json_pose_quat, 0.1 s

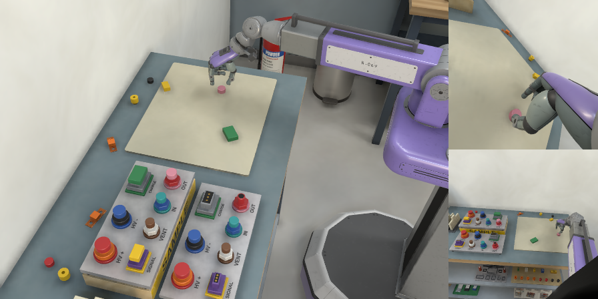R 723 1 63, 0 1 -100, 90 44 1, 21, tips 15 20 122, 15 75 123, 7 36 87, -9 31 78, -18 32 70. Base. Camera 230 1204 1086, 25 -64 -72, -93 -38 1
{"arm": {"position": [0.723, 0.001, 0.063], "rotation": [0.001, -0.530, -0.848, -0.004], "gripper": 0.021, "thumb": [0.015, 0.020, 0.122], "index": [0.015, 0.075, 0.123], "middle": [0.007, 0.036, 0.087], "ring": [-0.009, 0.031, 0.078], "little": [-0.018, 0.032, 0.070]}, "base": [0.000, 0.000, 0.000]}

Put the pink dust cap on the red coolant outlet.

{"arm": {"position": [0.729, -0.013, 0.053], "rotation": [0.001, -0.530, -0.848, 0.001], "thumb": [0.014, 0.019, 0.122], "ring": [-0.009, 0.031, 0.077]}}
